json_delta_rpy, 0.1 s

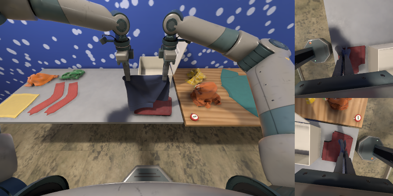R 604 -104 316, 0 0 -100, -100 -1 0, 7. L 602 106 315, 0 1 -100, 100 1 0, 7. Base. Head 0 49. Camera 137 -7 669, 66 0 -75, 0 -100 -1

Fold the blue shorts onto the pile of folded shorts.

{"right": {"position": {"x": -0.2, "y": 0.8, "z": 0.2}, "grip": 0.03}, "left": {"position": {"x": -0.2, "y": 0.8, "z": 0.0}, "grip": 0.04}, "base": {"forward": -6.3, "left": 20.3, "turn_left": 0.1}}
